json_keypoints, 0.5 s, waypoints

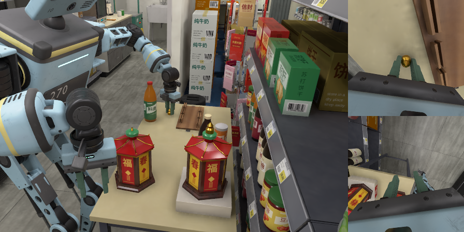R 468 -393 241, 0 0 -100, -80 -60 0, 39. L 336 515 16, 0 0 -100, 90 -43 0, 25. Base. Camera 810 -840 701, -28 85 -44, 95 32 2
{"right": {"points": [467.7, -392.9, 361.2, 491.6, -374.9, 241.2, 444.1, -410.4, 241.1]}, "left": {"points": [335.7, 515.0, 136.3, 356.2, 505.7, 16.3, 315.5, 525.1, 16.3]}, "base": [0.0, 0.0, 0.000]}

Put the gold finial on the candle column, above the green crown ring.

{"right": {"points": [467.9, -393.0, 361.3, 491.9, -375.1, 241.3, 444.3, -410.6, 241.2]}, "left": {"points": [335.8, 514.8, 157.9, 344.8, 510.8, 37.9, 326.7, 519.3, 37.9]}, "base": [-0.1, 0.0, 0.000]}
